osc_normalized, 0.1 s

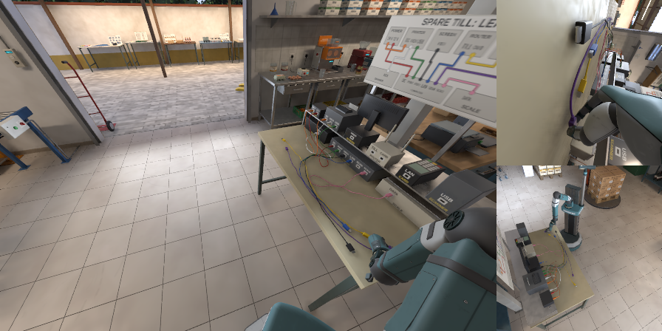R 582 -131 22, 50 -68 -54, 80 60 -1, 1, tips 16 32 124, 16 58 126, 6 38 70. Base. Head 32 42. Camera 11 218 766, 63 40 -67, 54 -84 0

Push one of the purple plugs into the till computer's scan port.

[-0.002, 0.004, 0.073, 0.000, 0.000, 0.000, 1.00, 0.000, 0.000, 0.000, 0.000, 0.000, 0.000, 0.000, 0.000, 0.000, 0.000, 0.000, 0.000, 0.000, 0.000]
